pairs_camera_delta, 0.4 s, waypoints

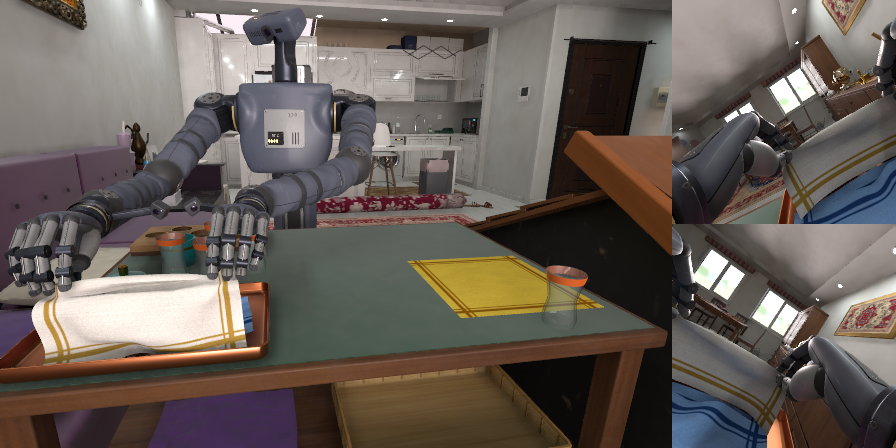R -334 76 456, 23 82 -53, 12 -56 -82, 0, tips 16 46 122, 22 58 125, 4 54 124, -13 52 122, -27 54 109. L -151 64 485, 1 82 -57, -11 57 82, 0, tips 16 -45 122, 21 -58 126, 4 -54 123, -12 -51 122, -28 -53 109. Base. Camera 286, 0 -97 -26

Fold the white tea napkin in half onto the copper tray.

R: position x=+0 y=+7 z=+23 rotation rx=+4.7 ry=-0.4 rz=+0.0 thumb thumb_x=+1 thumb_y=+11 thumb_z=-5 index index_x=-2 index_y=-11 index_z=-4 middle middle_x=+0 middle_y=-2 middle_z=-1 little little_x=+0 little_y=+0 little_z=+0 | L: position x=-3 y=+6 z=+23 rotation rx=+5.1 ry=-0.3 rz=+1.1 thumb thumb_x=+1 thumb_y=-14 thumb_z=-6 index index_x=-1 index_y=+13 index_z=-5 middle middle_x=+0 middle_y=+1 middle_z=-1 ring ring_x=+0 ring_y=+0 ring_z=+0 | base forward=+0 left=+0 turn_left=+0.0
